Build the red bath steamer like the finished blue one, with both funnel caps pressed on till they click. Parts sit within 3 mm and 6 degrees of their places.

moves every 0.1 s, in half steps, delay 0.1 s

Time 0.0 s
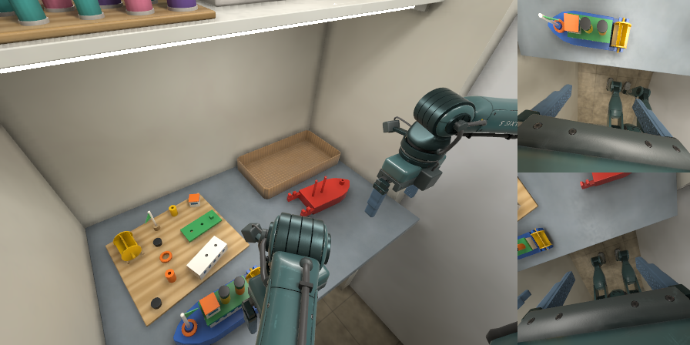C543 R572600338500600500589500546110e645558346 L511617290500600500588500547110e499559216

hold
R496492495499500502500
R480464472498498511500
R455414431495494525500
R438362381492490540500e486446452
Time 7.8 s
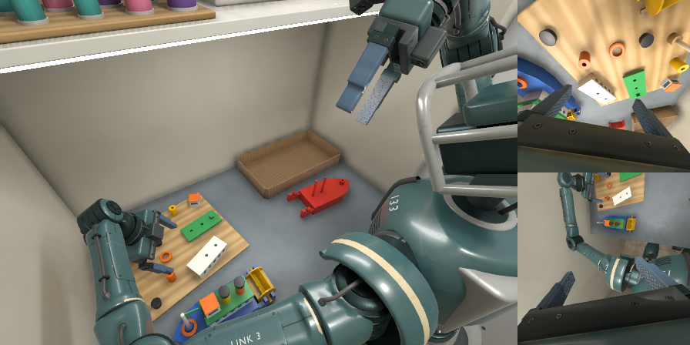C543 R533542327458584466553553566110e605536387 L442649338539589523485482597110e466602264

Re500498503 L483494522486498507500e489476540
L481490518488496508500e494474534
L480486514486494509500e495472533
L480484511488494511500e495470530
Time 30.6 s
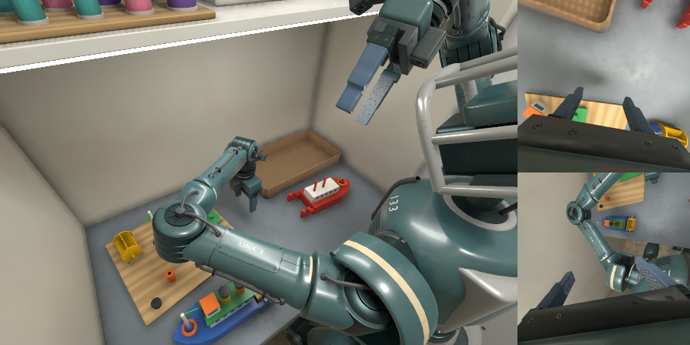C543 R533542327458584466553553566110e605536387 L486655381501600500563500423072e466590310

L374510459502492501500
L390512462500492503500e493506462
L420516473499494502500
L451524484500496500500
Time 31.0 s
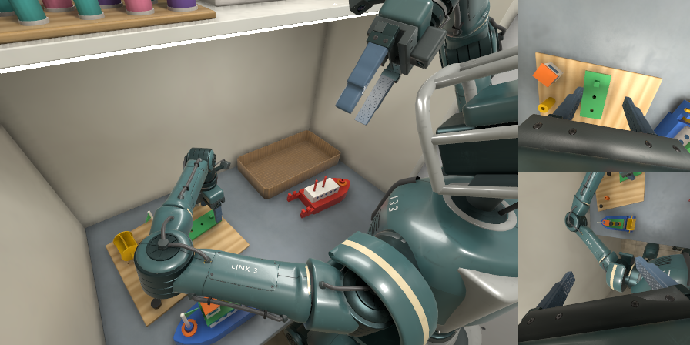C543 R533542327458584466553553566110e605536387 L460657372501600501568500427072e463593298

L477524493
L491512498
hold
L502500501
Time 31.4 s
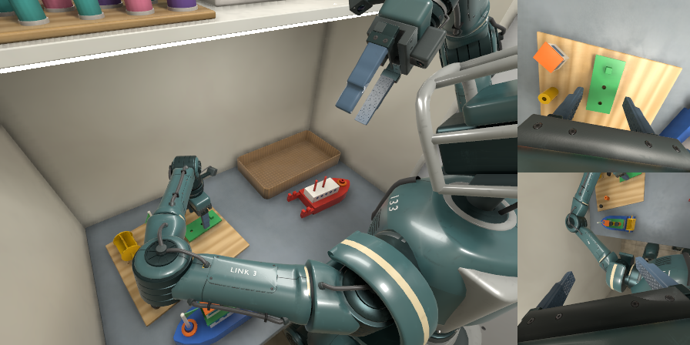C543 R533542327458584466553553566110e605536387 L453661370501600501569500428072e463595297

hold
hold
L502516501
L502534504499500502500
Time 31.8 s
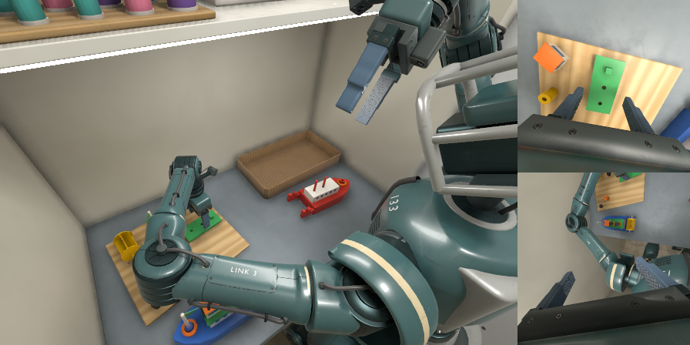C543 R533542327458584466553553566110e605536387 L453661370501600501569500428072e463595297

L500546503
L500546500
L500538497
L500526500
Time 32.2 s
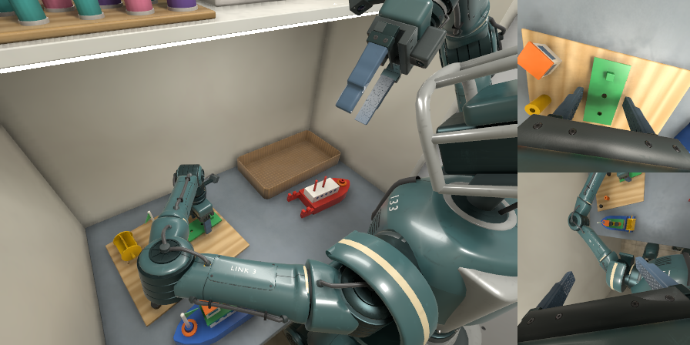C543 R533542327458584466553553566110e605536387 L453670370500600500569500428072e463598299

L500512500
L500504500
hold
hold
L500500500500500500493
